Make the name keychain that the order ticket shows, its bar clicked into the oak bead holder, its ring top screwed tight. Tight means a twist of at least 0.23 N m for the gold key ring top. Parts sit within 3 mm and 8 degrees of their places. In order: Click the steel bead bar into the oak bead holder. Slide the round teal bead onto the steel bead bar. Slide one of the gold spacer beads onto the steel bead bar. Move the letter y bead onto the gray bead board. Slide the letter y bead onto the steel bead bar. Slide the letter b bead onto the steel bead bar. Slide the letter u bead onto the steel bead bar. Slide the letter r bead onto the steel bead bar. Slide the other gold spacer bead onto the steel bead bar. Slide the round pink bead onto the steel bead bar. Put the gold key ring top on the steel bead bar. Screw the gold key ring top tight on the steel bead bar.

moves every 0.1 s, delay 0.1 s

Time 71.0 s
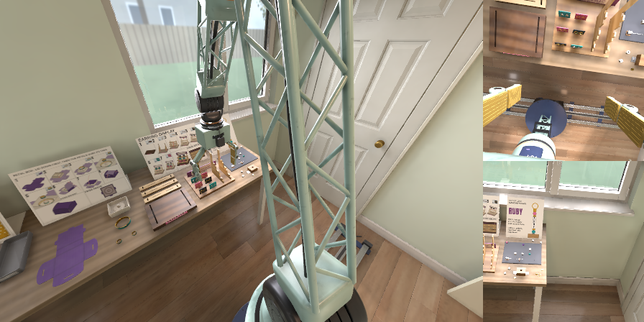C537 R470629399500600500578500563176e504456329

hold
B500496500
B500486500
B500473500
B500460500
B500449500
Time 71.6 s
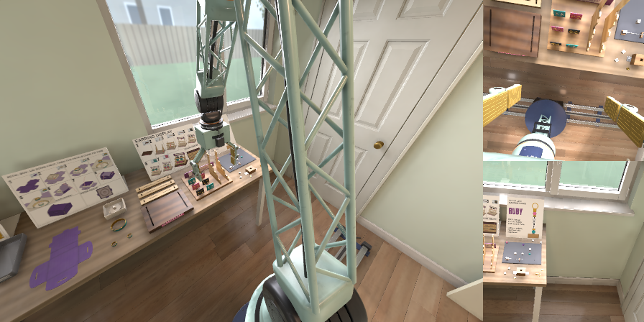C537 R470629399500600500578499563176e503456328

B500442500
B500440500
B500441500
B500446500
B500454499
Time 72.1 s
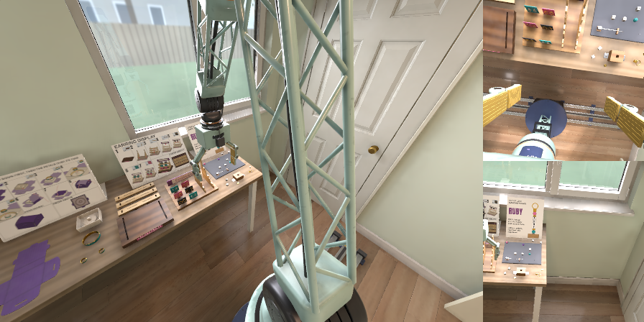C537 R470629399500600500578500563176e502456327

B500465500
B500477500
hold
hold
hold
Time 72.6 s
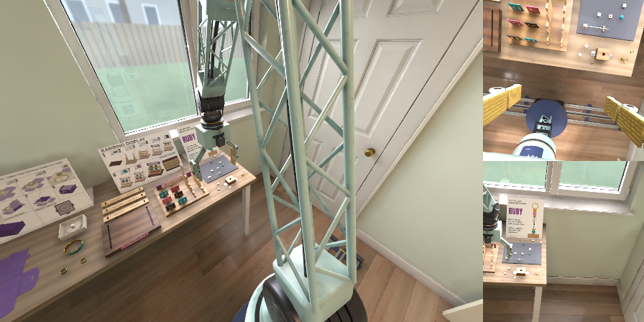C537 R470629399499600500578501563176e504456329

hold
hold
hold
R496506513498505502460
R492512526496511504460
R491516535494515505460
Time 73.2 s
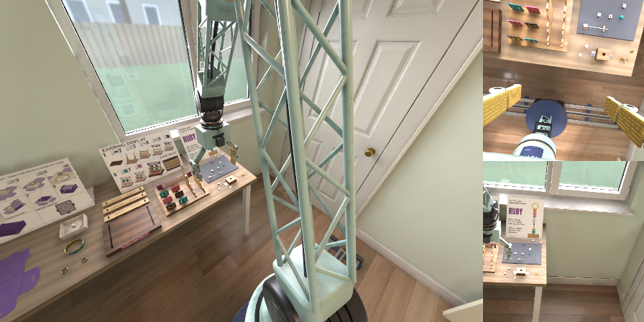C537 R469629401499600500579501561176e504456332

R491515534494517506500
R491514533495518507500
R491515531494518507500
R492514529493517506460
R493514529493517506460
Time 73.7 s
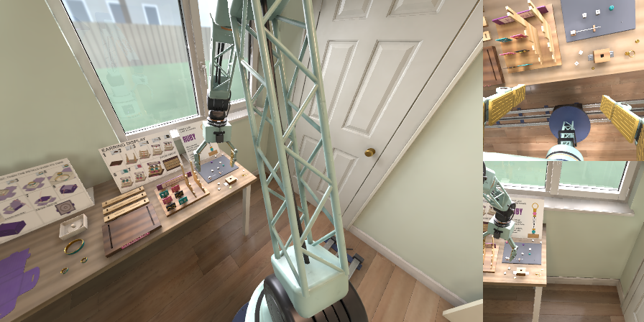C537 R464637417489599488593515533156e502467352

R493513527493518506460
R493513526492518505460
R493513525492517505460
R493514526491517504460
R494514524491517504460
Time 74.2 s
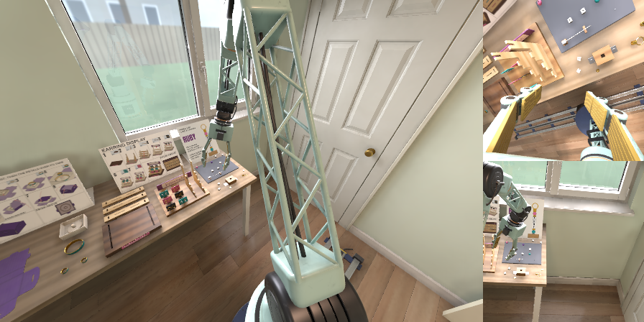C537 R461644431476595479597524500094e504479370

R494515525490517504460
R494516524490517504460
R494516524489516503467
R493518523489516503500
R493519523488516503500
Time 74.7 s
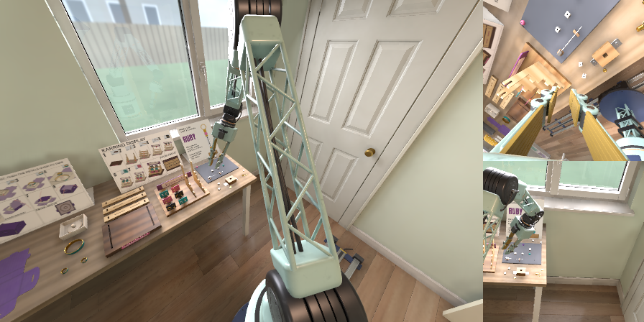C537 R457651444465588470591525467022e506494388

R494520523488516502500
R494522523487515502500
R493524522487515502500
R494527523487515501500
R494532521487515501500
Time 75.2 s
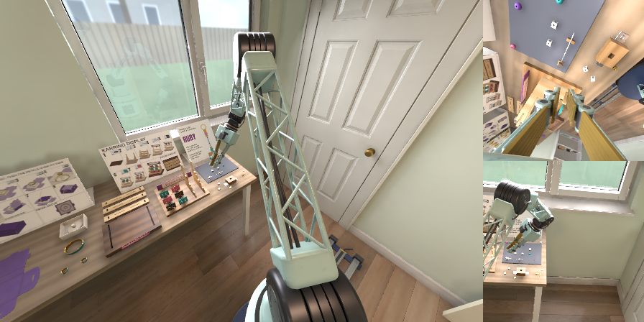C537 R454662456454580460578515439018e508514404

R495537519487514501500
R497537513490511501500
R498532507494507501500
R499518502498504501500
R500507500
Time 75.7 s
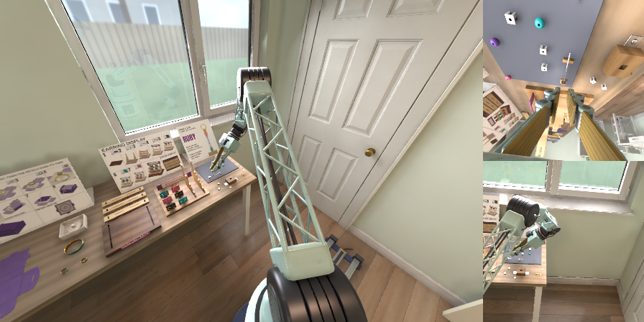C537 R451679465446571454564499424018e510538418

hold
hold
hold
hold
hold
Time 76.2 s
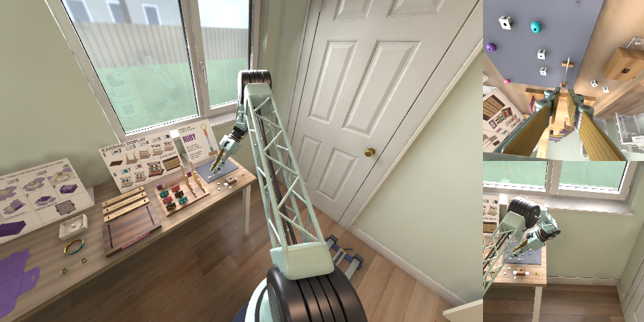C537 R452681465445571455563500422018e510539419

hold
hold
R499509500
R499518500
R499522500
R500518500500501501500
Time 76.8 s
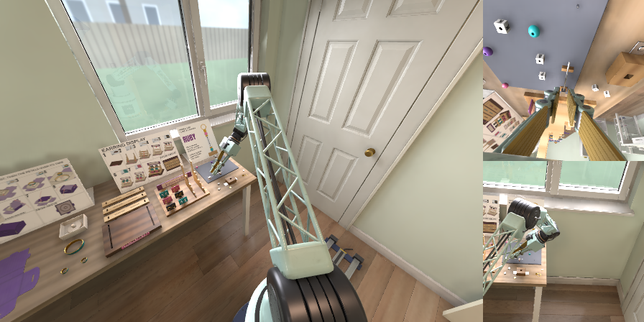C537 R451686464445571455563500423018e510541419

R500511500
hold
hold
R500499501501500499482
hold
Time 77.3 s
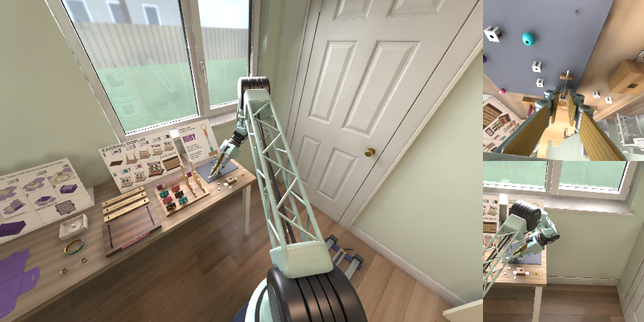C537 R451689465444570456563500422018e510545421

hold
hold
hold
hold
hold
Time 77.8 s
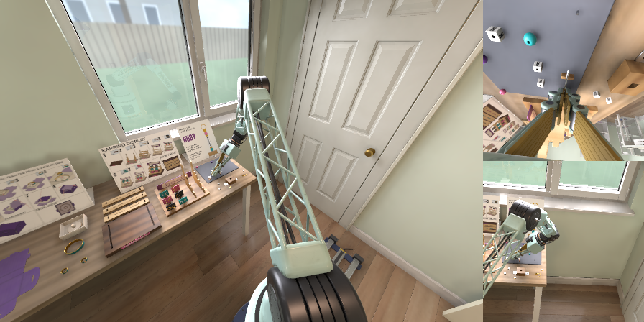C537 R451689465445571456563500422001e510545421

hold
R501488500
R502476500501499501500
R507472500506492505500
R510479502511484509500
R512487503515478513500
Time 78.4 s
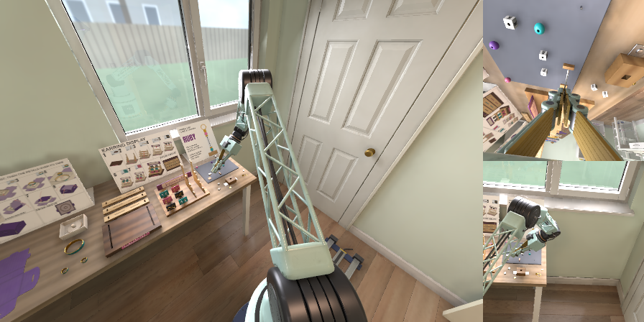C537 R453681465445571457568508427001e511538419

R511491503517476515500
R510493502519475516500
R509494502519475516500
R509495501519474516500
R509495500519475515500
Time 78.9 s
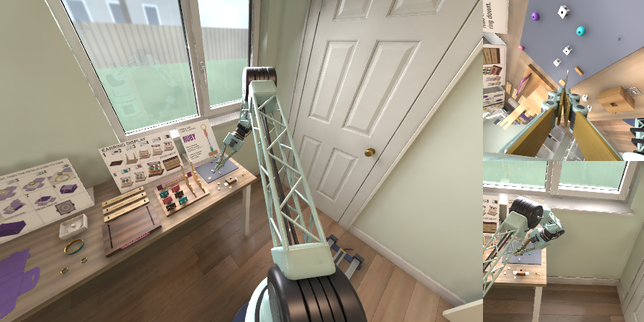C537 R458677466445571456583547471001e515536418

R508495498519475515500
R508495498520475516500
R507496498520474516500
R508496497519475515500
R508495496519475515500
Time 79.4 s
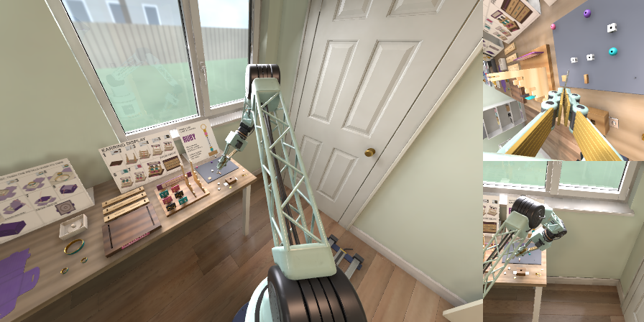C537 R462674465445570456566570528001e518534417

R509495495519474516500
R510495494519474516500
R511496494519475515500
R512497493520475515500
R513498493520475516500
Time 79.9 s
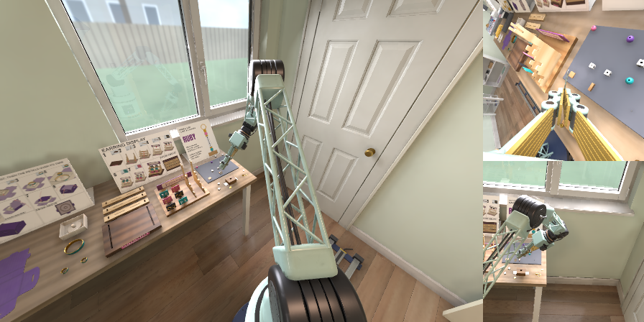C537 R468672463445571456522564574001e521531416

R514498492519474516500
R515498492519474515500
R516500492519474515500
R518502491519475515500
R520504492519474516500
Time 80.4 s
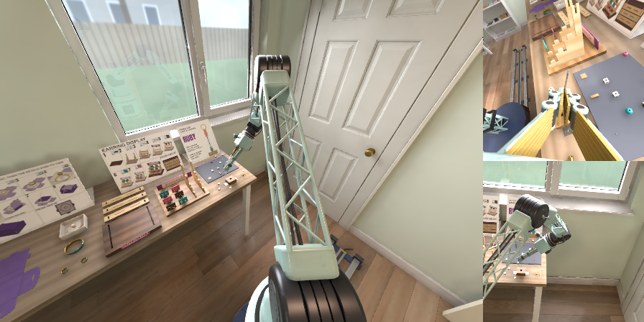C537 R475672458445571456469532589001e525527414

R520507492518475515500
R516513494514482511500
R511516496508489506500
R506511499504495502500
R502504500
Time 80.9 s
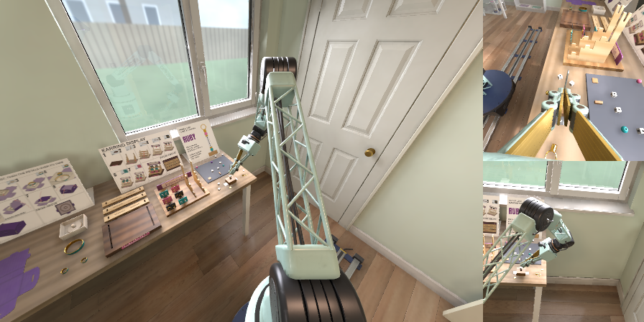C537 R484677455445570455438501578001e531528415

hold
hold
hold
R500502500500500501500
R499504501
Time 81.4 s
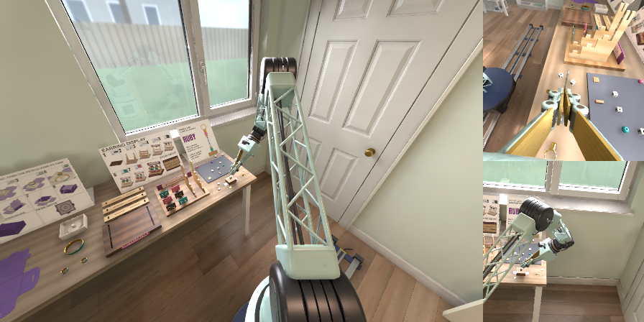C537 R484677455445571455437501578001e531529415

R500505501
R500505500
R500505500501500500500
R500506500
R500506500
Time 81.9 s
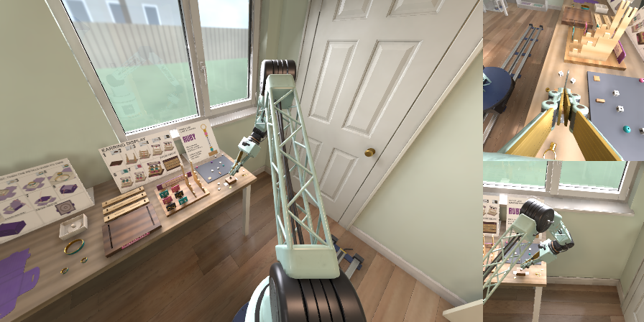C537 R484680455445570455437500578001e531531416

R500506500
hold
hold
hold
hold
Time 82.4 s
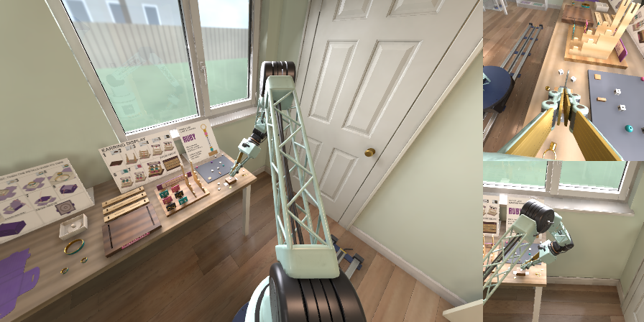C537 R484682455445571456437500578001e531532417

R500502500
R500504500
R500505500
R500505500
R500506500
hold
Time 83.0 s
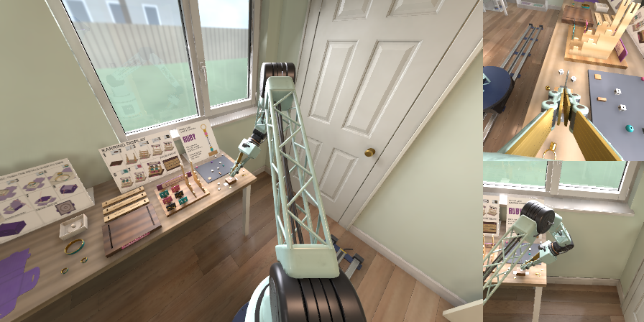C537 R484682456444570455437500578001e531533418

R499506500
hold
hold
R500503500
R500501500
R500499500
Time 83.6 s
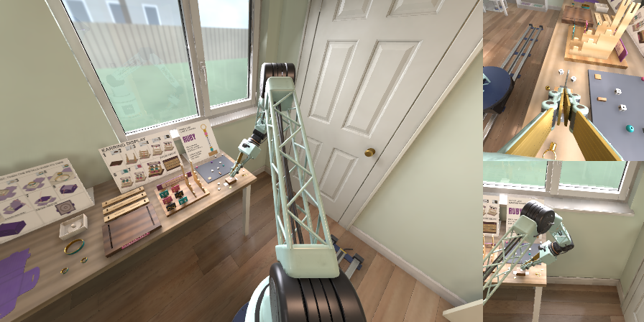C537 R484683455444570455437500578001e531533418

R500497500
hold
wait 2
R500498500
R500499500500500501520
hold
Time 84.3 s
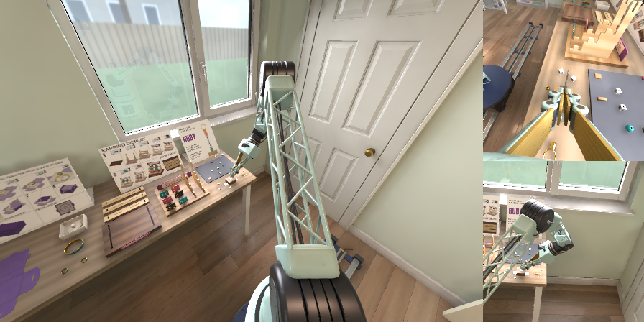C537 R484682455445571456437500578001e531532417

hold
hold
hold
hold
hold
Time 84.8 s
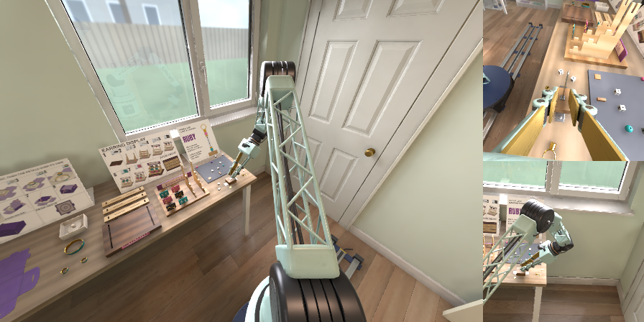C537 R484682455445571456437499578026e531532417

hold
R500487500
R500472500
R500457500
R500453501
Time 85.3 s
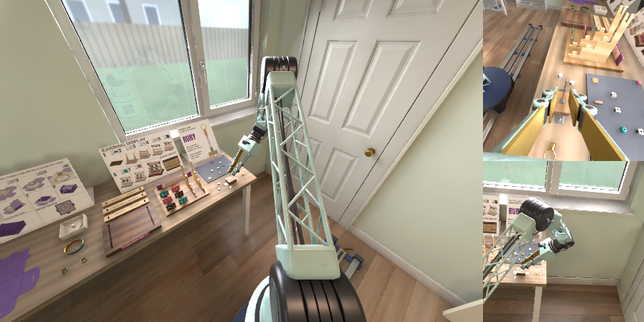C537 R484675456444571456437499578026e531528415

R498456505499499500500
R495465511499499500500
R490480520501499497500
R487490527504499494500
R483501532508500490500
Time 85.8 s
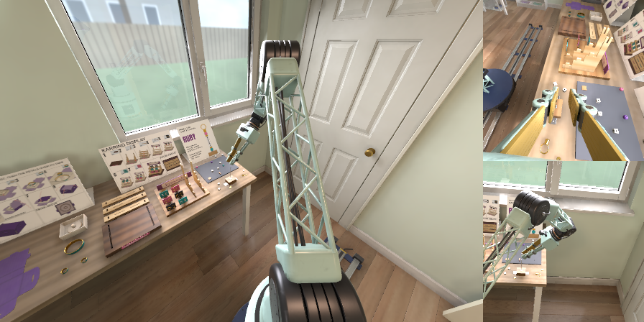C537 R481657461447574457437500578026e529517409

R482508534510500487500
R482512533512500485500
R483514531513501484500
R485516528514501484500
R485517527515500485500
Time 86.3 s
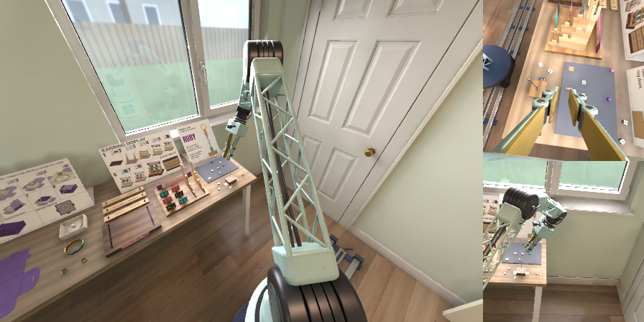C537 R472661478467590471437502577026e515517407

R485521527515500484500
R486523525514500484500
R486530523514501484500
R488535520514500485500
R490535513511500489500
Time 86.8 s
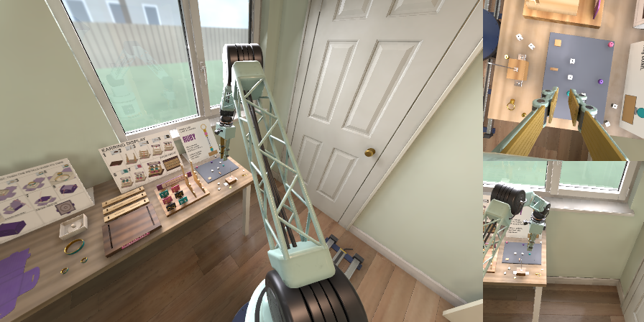C537 R465673490491599491437502578026e499519406

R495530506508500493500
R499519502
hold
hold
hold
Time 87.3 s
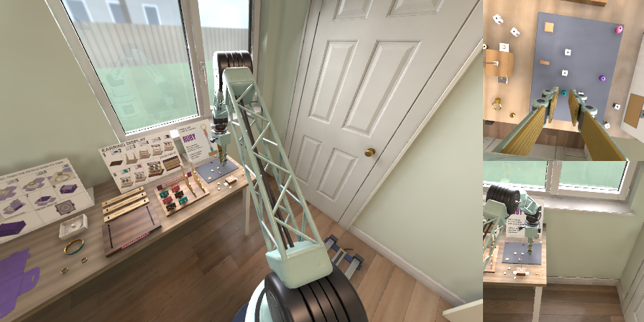C537 R463683493500600499437500578026e491524406

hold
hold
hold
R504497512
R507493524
